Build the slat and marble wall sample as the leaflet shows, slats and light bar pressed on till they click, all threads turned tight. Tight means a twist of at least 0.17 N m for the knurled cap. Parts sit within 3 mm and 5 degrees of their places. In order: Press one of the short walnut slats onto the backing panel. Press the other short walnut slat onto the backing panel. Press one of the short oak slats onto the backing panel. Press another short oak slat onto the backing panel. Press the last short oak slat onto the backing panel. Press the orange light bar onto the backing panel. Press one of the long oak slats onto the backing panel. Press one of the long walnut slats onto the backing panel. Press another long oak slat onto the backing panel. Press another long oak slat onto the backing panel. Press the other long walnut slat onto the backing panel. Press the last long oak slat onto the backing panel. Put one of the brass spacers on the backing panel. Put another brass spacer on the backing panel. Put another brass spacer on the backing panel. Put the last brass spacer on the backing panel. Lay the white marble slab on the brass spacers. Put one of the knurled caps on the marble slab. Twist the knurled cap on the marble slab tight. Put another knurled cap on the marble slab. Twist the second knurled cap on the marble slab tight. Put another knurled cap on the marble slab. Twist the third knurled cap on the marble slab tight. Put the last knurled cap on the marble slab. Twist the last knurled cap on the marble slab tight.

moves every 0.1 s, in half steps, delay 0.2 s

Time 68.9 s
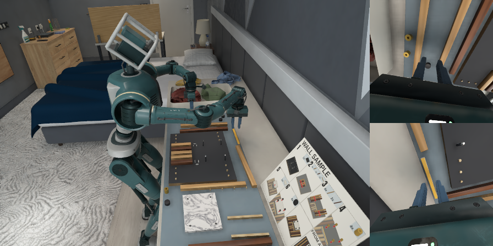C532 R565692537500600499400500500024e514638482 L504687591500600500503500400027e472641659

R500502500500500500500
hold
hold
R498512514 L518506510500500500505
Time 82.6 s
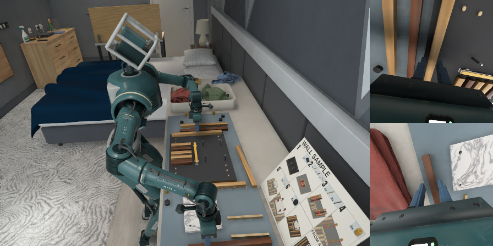C532 R512698375500600501493499600032e443628402 L511698550501600500503500400032e499653624

R564540502 L599490578500504500500
R533544502 L599504578
R508542499e520508507 L587514567
R500534500 L571518556500502500500
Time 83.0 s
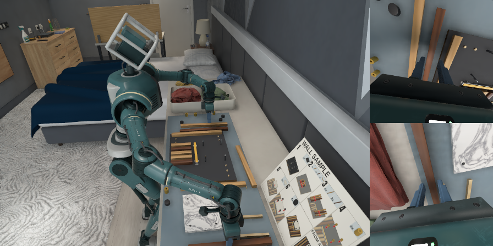C532 R530704376500600501492499600032e462635406 L531693565500600499501499400032e497647632

R500520497 L547516535
L519510514501500498500
R500502500500500500468
hold
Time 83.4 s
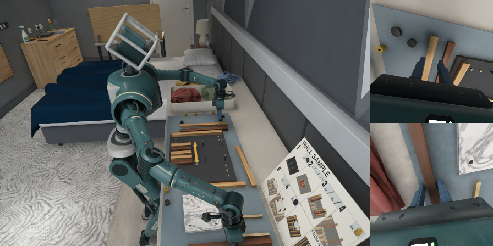C532 R531711376500600500493500600032e465637407 L546696577499600499499499400032e496646633

L500500500
hold
hold
hold
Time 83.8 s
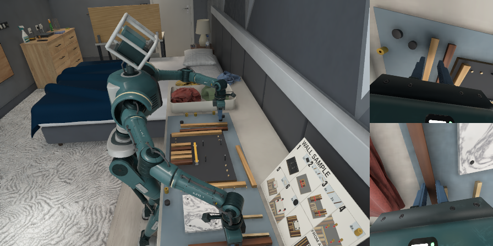C532 R531711376500600500493500600021e465637407 L547697577500600499500499400032e496646633

R499486504
R499464510
R493450536
R484450574500502500500
R477462604
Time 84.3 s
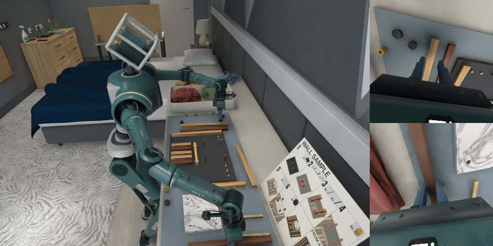C532 R531708377500600500492500600021e464636406 L547697577500600499500499400032e496646633

R475472618
R472480624503502500500
R472486624
R472490624
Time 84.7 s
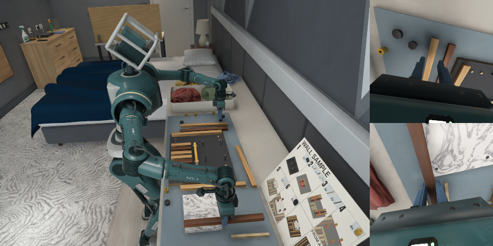C532 R526700397500600499493501600021e453631403 L547697577500600499500499400032e496646633

R472494624502502501500
R472496624
R472498624
R474502625
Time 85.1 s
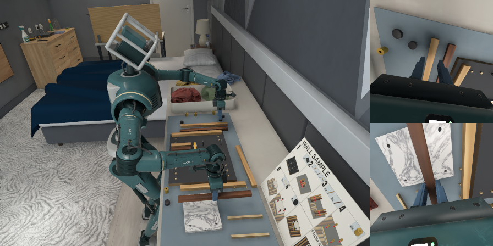C532 R520697423500600500495500600021e449630402 L547697577500600499500499400032e496646633

R474508625502502501500e547512509
R473512617
R479514601
R482522577
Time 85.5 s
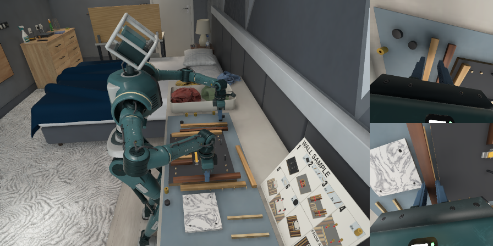C532 R514698449500600500496500600021e456632404 L547697577500600499500499400032e496646633

R489526549
R495522525
R497512510
hold
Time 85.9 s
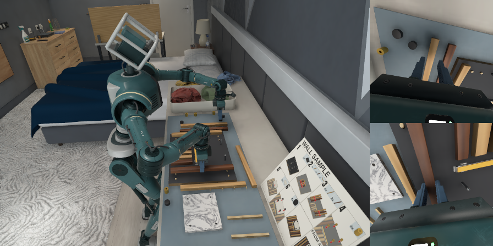C532 R510702466500600500496500600021e465636407 L547697577500600499500499400032e496646633

hold
R501498498
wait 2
R501498498
hold
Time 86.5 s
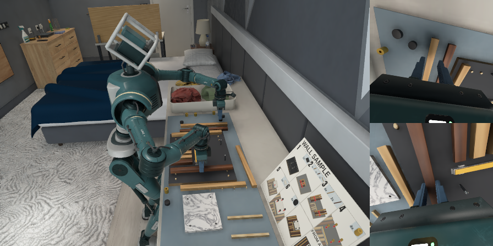C532 R510703467499600500496500600021e466637408 L547697577500600499500499400032e496646633

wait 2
R500504500
R498508499
R498510499
R500508500
R502508501
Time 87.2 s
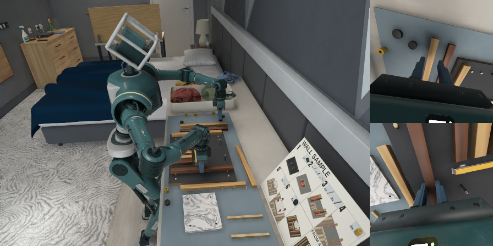C532 R510704467499600500496500600021e466637408 L547697577500600499500499400032e496646633

R500510500
hold
hold
R501502498500500500500
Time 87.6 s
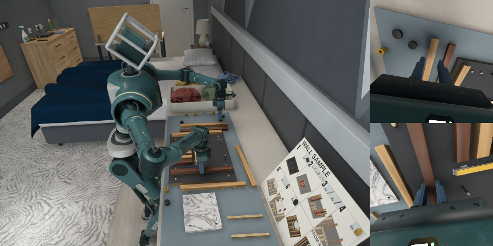C532 R510705467500600500496500600021e466637408 L547697577500600499500499400032e496646633

hold
hold
R501504498
R501508498
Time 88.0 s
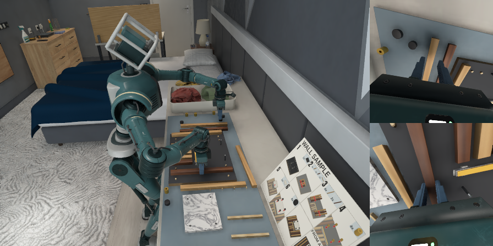C532 R510706467499600500496500600021e466638408 L547697577500600499500499400032e496646633

R501514498
R501520498
hold
R501518498
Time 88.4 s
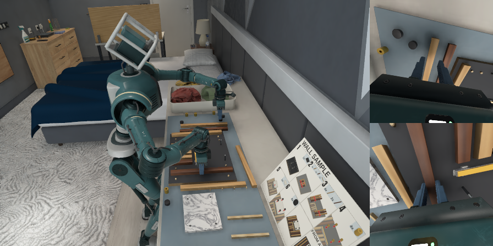C532 R510707467499600500496500600021e466638408 L547696577500600499500499400032e496646633

R501510498
R501502498
R501496498
R501492498
hold
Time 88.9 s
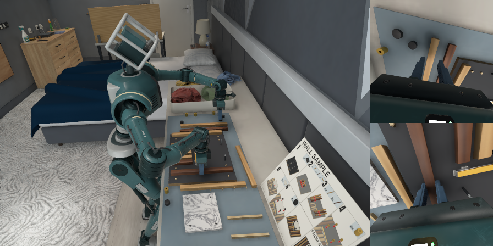C532 R510707467500600500496500600021e466638408 L547697577500600499500499400032e496646633

hold
R501492498500500500510
R501492498500500500505
hold
hold
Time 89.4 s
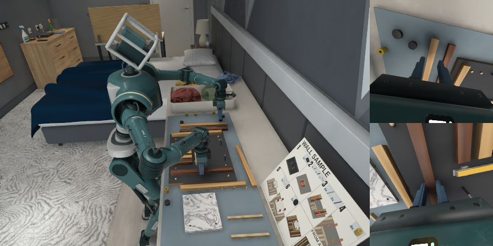C532 R510706467500600500496500600027e466638408 L547697577500600499500499400032e496646633

R503486500 L487502500
R506464500500496500500 L466502500
R522452495500480500506 L439504500
R550458491500458500500 L416510502
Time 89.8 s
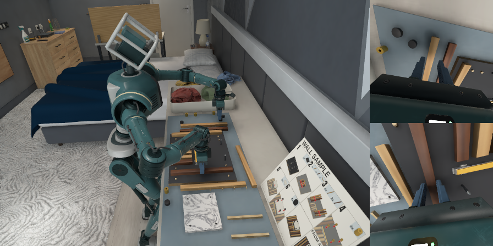C532 R511704467500600500496500600026e466637408 L545697577500600499500499400032e496646634

R571472488500442500500 L409522501
R581482485500436500500 L418532500
R581486483499434502500e544496522 L439540500
R581490483500434500500e543496524 L469544499
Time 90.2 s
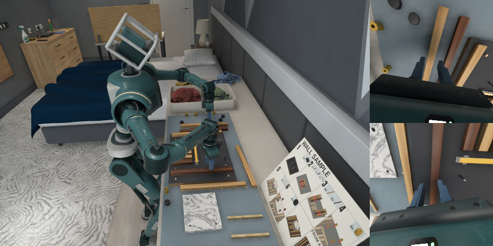C532 R522696465500600500464500593032e470636409 L528700577501600500500500400032e490648641

R582494484498434499500e542500525 L490542499
R581496485498434499500e542502528 L500534500
R581498485498432499500e548498533 L500522500
R580502484498434499500e544504535
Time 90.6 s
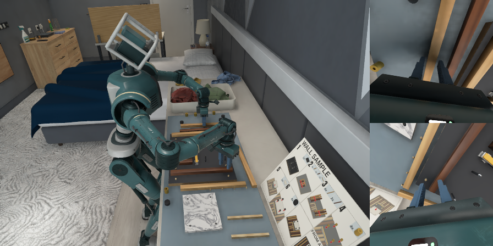C532 R540694461499600500425499566032e479636414 L522709577500600500500500400032e486652644

R581506483500434497500e544504538 L500500500500500500468
R580514484501434498500
R573518486498442499500
R557518489498452499500
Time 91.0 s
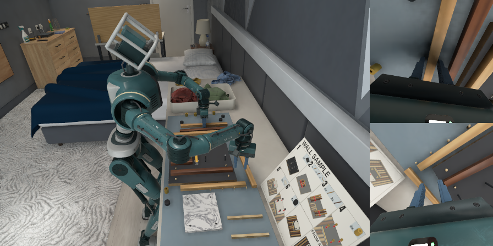C532 R557694458500600500402499522032e489636422 L522711578500600500500500400028e485653644

R539512491498468499500
R517506496498486499500
hold
hold
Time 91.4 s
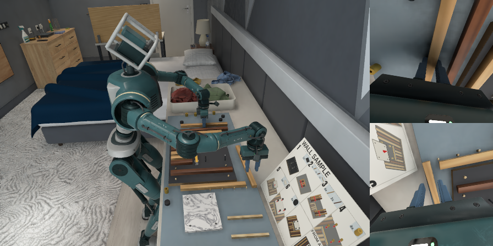C532 R568697456499600500400499492032e497637431 L522711578500600500500500400021e485654644

L500488497
L498468493
L492450475
L483444449
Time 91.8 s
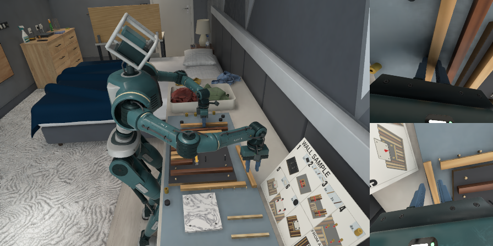C532 R568697456500600499400500492032e497637431 L522709577500600500500500400021e486653643

L474452423500498500500
L469464407
L467476400500498500500
L467488398500498500500e545504414
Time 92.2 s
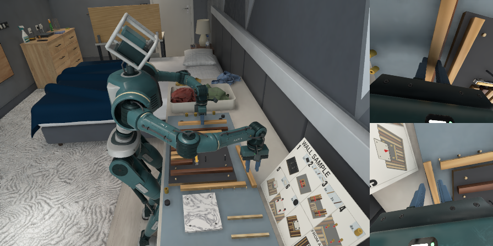C532 R568697456500600499400500492032e497637431 L518698565500600500501500400021e492651637

L469502407500498500500e534506421
L473516424500498500500
L483526449
L491532474
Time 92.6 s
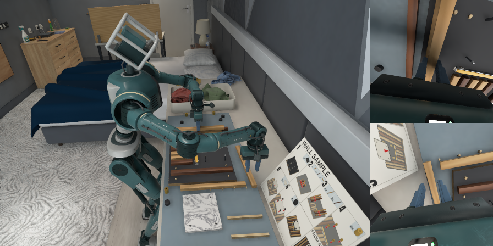C532 R568697456500600499400500492032e497637431 L511697544500600500502500400021e501652620

L496526489
hold
hold
hold
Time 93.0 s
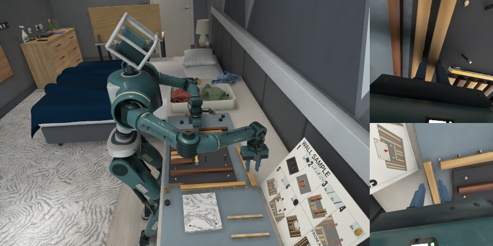C532 R568697456500600499400500492032e497637431 L509703539500600500503500400021e502656613

hold
hold
R500502500
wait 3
L500504500
